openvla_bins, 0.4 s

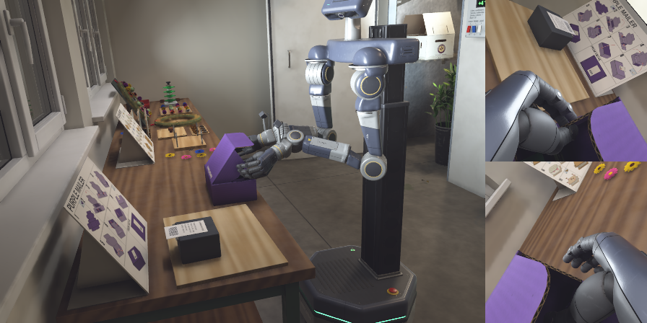R -58 -43 1703, -78 46 -42, -50 -6 87, 71, tips 15 4 125, 21 89 125, 4 90 125, -12 90 122, -28 92 108. L -8 18 1490, -94 26 22, 8 -47 88, 0, tips 15 -38 124, 21 -53 125, 4 -54 126, -13 -52 122, -28 -50 109. Base. Camera 1346, -7 -95 -30

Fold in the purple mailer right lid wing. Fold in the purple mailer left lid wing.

163 105 130 138 121 124 189 128 128 128 128 128 128 128 128 128 128 128 128 128 128 128 128 128 128 128 128 128 0 128 128 128 128 128 128 128 128 128 128 128 128 128 128 128 128 128 128
